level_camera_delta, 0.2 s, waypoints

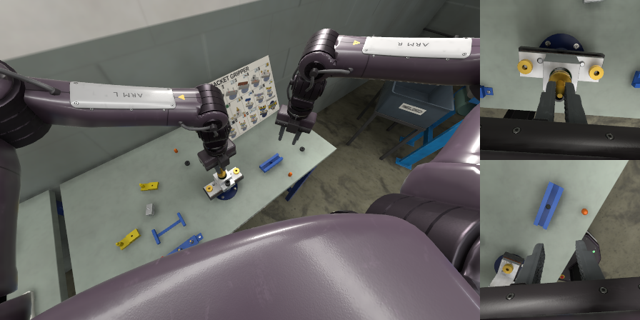R 172 445 377, 0 100 1, 92 0 -39, 39. L -70 504 286, 0 100 0, 80 0 60, 11. Base. Camera 678, 0 84 54, 100 0 0

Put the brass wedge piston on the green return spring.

R500500500500500500500 L501506499500500500489 B500500500
